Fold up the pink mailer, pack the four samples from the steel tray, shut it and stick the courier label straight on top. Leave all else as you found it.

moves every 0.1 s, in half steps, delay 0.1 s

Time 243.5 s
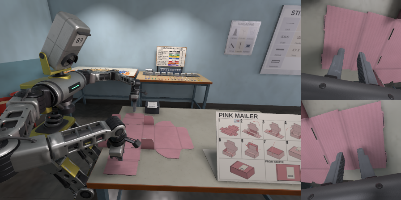C522 R469619372501596528497528404026e414561310 L472619485499596472497472404026e420564550

R501496516474500501500 L499496486526498499500
R502498508484500501500 L500498492516500499500
hold
hold
R498500500500500500490 L498500500500500500491
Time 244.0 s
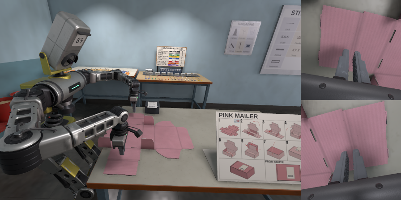C522 R470618376500599510497510401010e423560315 L472618482500600490497490401009e428562544

hold
L500500500
hold
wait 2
R500496502 L500496498
R501484506496500501500 L499484494504500501500
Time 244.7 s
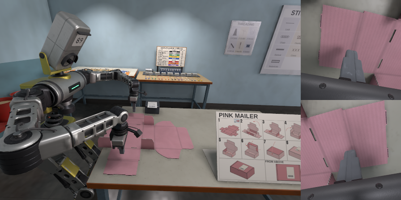C522 R470618376500599510497510401000e423560315 L472618482500600490497490401000e428562545

R501470512492500500500 L500470490508500500500
R500462518490500500500 L500462482510500500500
R501458526488500501500 L499458474512500499500
R501460535486500501500 L499460465514500499500
R500462541486500501500 L500462459515500501500
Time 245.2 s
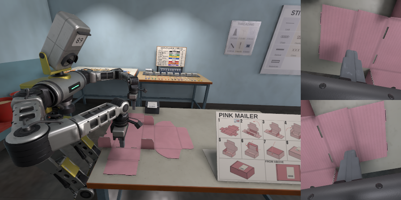C522 R470610380500600503497503400000e428556319 L472610478500600498497498400000e434559540

R502466547486500501500 L498466453515500501500
R503470551486500501500 L497470447514500499500
R501478555486500501500 L499478445512500499500
R501484553488500501500e539478557 L499484449512500499500e535472442
R501492533 L499492467e519472463
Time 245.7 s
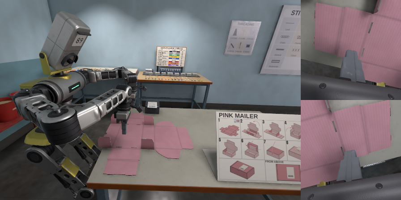C522 R470602393499599489497489401000e441551333 L472602465501599511497511401000e445554526

Le504488491
L500500500500500500500
hold
hold
hold
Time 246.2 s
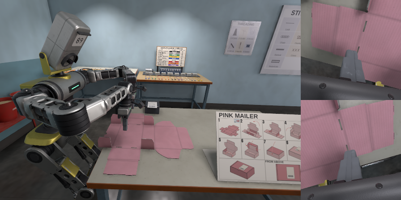C522 R470601397499599486497486401000e443549338 L472601461501599514497514401000e448550521

L498502500
R500502500 L498502502
hold
hold
hold
R500500500500500500526 L500500500500500500526
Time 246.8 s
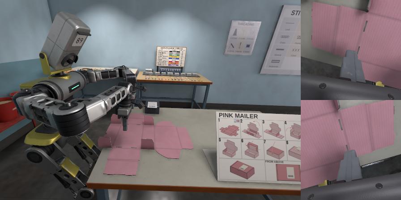C522 R470601397499599487497486401000e443550337 L472601461501599514497514401000e447551521

hold
hold
hold
R498482500500504500540 L501488496
R492448502500512500540 L500464492e502468489
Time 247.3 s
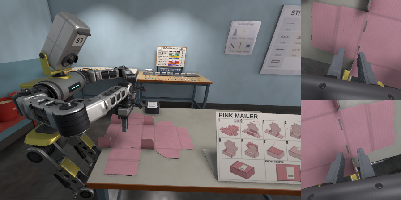C522 R470601397499599486497486401041e443550337 L472601461501599514497514401026e447551521

R480442504504532499540e491460496 L498456482498500500540e502458489
R467468507508562498540e486474484 L498472470492500500540e503474485
R459496507512582499515e482496475 L499498455488500501540
R457508507513588501500e482506471 L501518445486500501540
R455512510513590501500e479504470 L499534445486500501529
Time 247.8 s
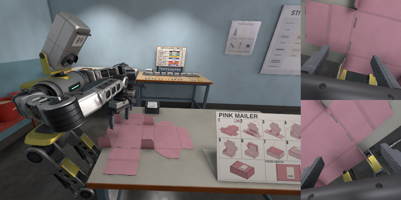C522 R462592398495600495449493414110e441544335 L471595453500600508497508400096e448545518

R453512510512590499500 L498546451488500501500
R455512510512588499500 L498556462492500500500
R455512510512588499500 L499564474
R456526505510578500500 L500570482
R459546500506562501500 L499574488
